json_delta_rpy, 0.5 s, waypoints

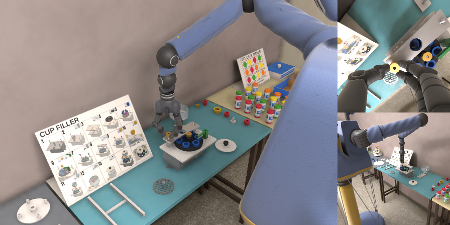R 686 -65 183, 0 0 -100, -75 -67 0, 15, tips 0 -20 176, 15 19 178, -15 16 177. Base. Camera -128 696 961, 62 -59 -52, -69 -72 -1

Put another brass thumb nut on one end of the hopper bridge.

{"arm": {"position": {"x": 0.0, "y": -0.1, "z": -11.6}, "grip": 0.00, "thumb": {"thumb_x": 0.0, "thumb_y": 14.9, "thumb_z": -5.9}, "index": {"index_x": 0.0, "index_y": -13.7, "index_z": -4.9}, "middle": {"middle_x": 0.0, "middle_y": -8.9, "middle_z": -3.0}}}
